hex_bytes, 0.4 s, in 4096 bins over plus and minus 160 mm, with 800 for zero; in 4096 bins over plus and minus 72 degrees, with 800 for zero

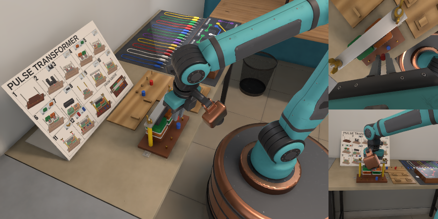R 40 631 609, -12 98 14, 74 -1 67, 14. Camera 726, 0 70 71, 100 0 0

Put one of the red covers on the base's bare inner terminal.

75B7219BA800800800FFF
